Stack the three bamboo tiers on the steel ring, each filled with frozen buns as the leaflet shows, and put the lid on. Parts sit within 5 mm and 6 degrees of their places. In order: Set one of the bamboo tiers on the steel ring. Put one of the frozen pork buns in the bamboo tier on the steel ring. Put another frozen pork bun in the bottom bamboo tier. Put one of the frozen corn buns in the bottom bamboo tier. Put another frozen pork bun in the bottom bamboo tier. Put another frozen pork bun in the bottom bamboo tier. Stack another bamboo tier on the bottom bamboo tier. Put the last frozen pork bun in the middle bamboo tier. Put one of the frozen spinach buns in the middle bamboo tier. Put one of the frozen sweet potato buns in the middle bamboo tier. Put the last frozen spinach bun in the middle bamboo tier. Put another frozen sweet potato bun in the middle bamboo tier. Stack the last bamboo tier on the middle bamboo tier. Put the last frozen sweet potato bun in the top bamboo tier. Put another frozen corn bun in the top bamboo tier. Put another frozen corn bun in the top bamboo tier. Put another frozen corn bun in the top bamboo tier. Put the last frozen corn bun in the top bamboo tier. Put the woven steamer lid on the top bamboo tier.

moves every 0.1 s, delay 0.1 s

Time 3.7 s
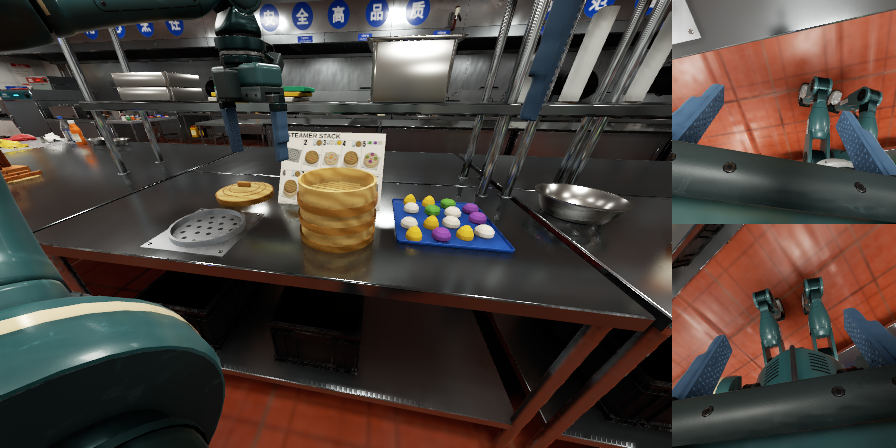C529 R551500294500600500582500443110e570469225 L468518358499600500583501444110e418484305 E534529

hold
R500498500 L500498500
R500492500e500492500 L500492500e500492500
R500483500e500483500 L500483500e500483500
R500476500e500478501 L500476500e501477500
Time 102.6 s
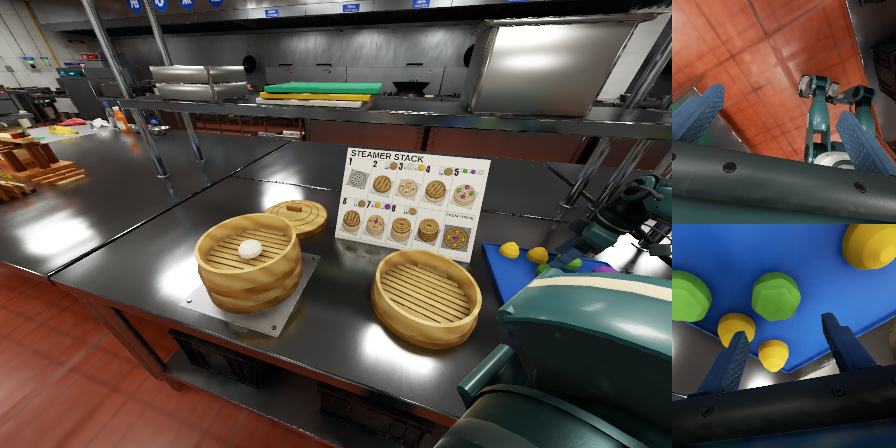C534 R646600365482596520427500432071e621538288 L371517252499600499585501553110e400483185 E468534

hold
hold
R500511500
R499522500e500507501 Le500500500
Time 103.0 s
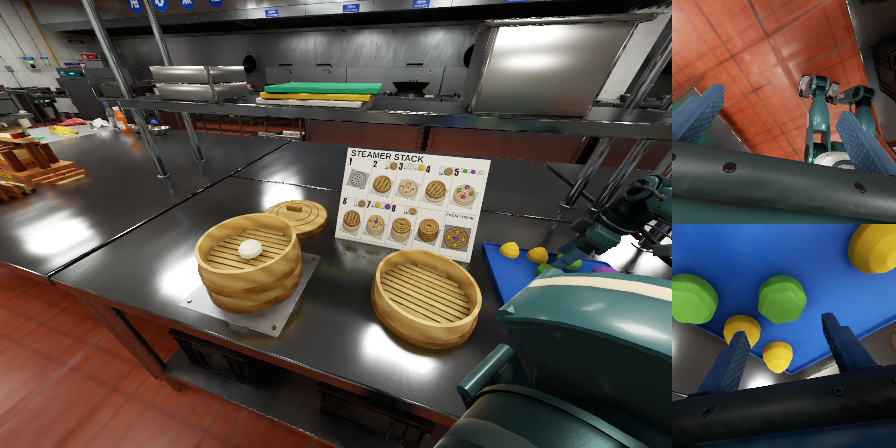C534 R647600365482596520427500432071e621538288 L371517252499600499585501553110e400483185 E468534

R499528500
R499527500
R499521500
R500514500500500500460
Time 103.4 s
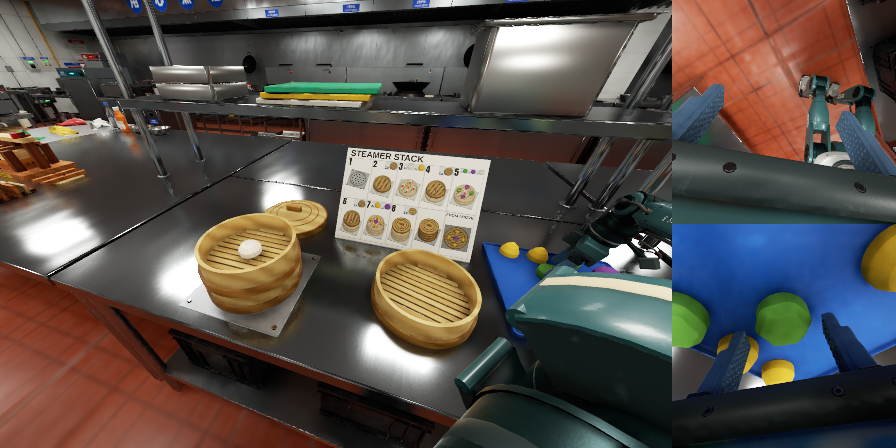C534 R647608365482596520427500432071e621541290 L371517252499600499585501553110e400483185 E468534

R500508500500500500460
R500504500500500500460
R500501500500500500460
R500500500500500500490
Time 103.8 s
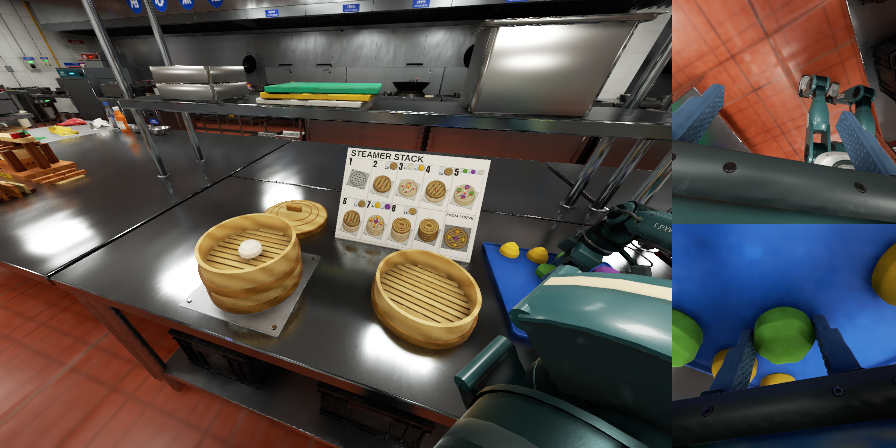C534 R647614365482596520427500432055e620542291 L371517252499600499585501553110e400483185 E468534

R500500500500500500490
R500500500500500500490
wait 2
R500489500
R498478500
R489468500
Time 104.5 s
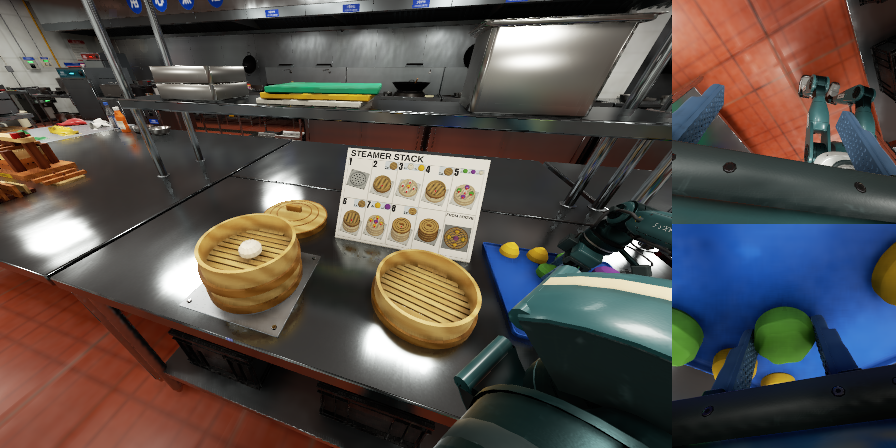C534 R647613365482596520427500432052e620541291 L371517252499600499585501553110e400483185 E468534

R477466500500499500500
R462474501500497500500e505494480
R450485501500496500500e504498483
R444491502500496500500e503499488
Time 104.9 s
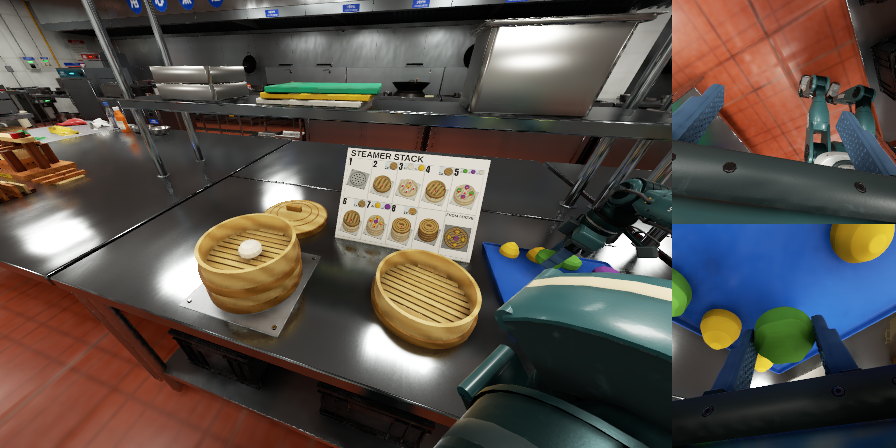C534 R638600365482596520428501431052e622538284 L371517252499600499585501553110e400483185 E468534

R444491501500496501500
R444491501500496501500
R445492501500496501500
R444492501500496501500
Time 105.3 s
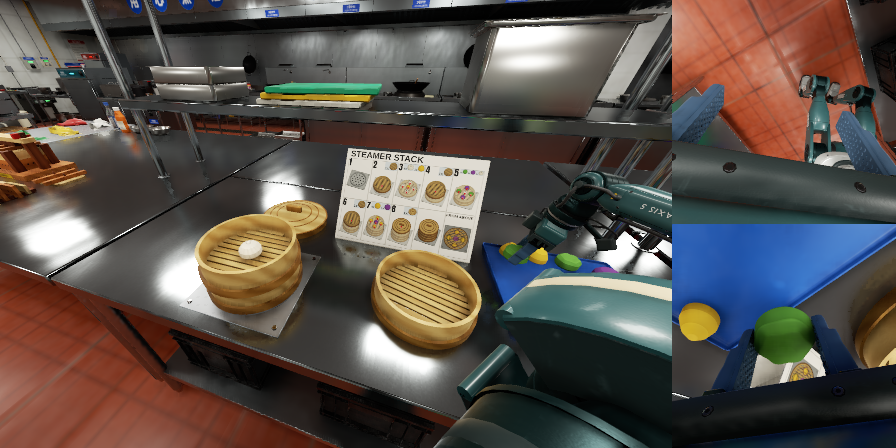C534 R615597366481596519432501427052e623537280 L371517252499600499585501553110e400483185 E468534

R443491501499496501500e498500509
R445492501499496500500e497504514
R443491502500496500500
R444491502500496500500
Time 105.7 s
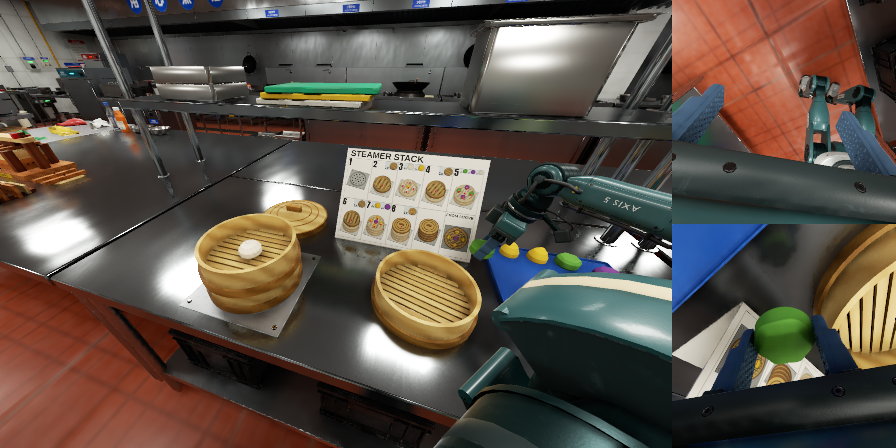C534 R591593366480596517436500423052e622537284 L371517252499600499585501553110e400483185 E468534

R445491501500496500500
R445492501500496501500
R444492501500496501500
R444492501500496500500
